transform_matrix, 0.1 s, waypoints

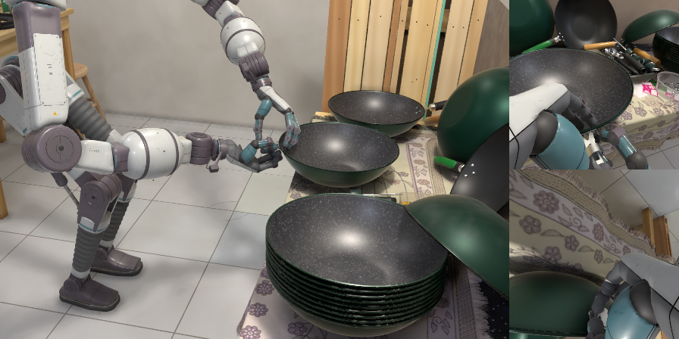R 659 25 633, 88 22 42, 27 50 -82, 0, tips 24 42 133, 28 70 134, 9 56 93. L 623 44 653, -11 -58 -81, -99 6 10, 68, tips 26 -27 153, 31 -112 155, 4 -119 154. Base. Camera 923 -1478 1347, -20 87 -46, 97 23 2
right matrix: 0.394 0.269 0.879 0.659 -0.838 0.498 0.223 0.025 -0.378 -0.824 0.422 0.633; gripper: 0.000; thumb: 0.024 0.042 0.133; index: 0.028 0.070 0.134; middle: 0.009 0.056 0.093
left matrix: 0.004 -0.993 -0.115 0.623 -0.815 0.063 -0.576 0.044 0.579 0.096 -0.810 0.653; gripper: 0.068; thumb: 0.026 -0.027 0.153; index: 0.031 -0.112 0.155; middle: 0.004 -0.119 0.154
base: 0.000 0.000 0.000

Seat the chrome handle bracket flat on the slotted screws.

right matrix: 0.392 0.266 0.880 0.660 -0.837 0.500 0.222 0.026 -0.381 -0.824 0.419 0.633; thumb: 0.013 0.046 0.133; index: 0.037 0.068 0.135
left matrix: 0.014 -0.993 -0.114 0.622 -0.816 0.054 -0.575 0.044 0.577 0.101 -0.810 0.651; gripper: 0.055; thumb: 0.026 -0.033 0.153; index: 0.023 -0.114 0.153; middle: 0.013 -0.119 0.154
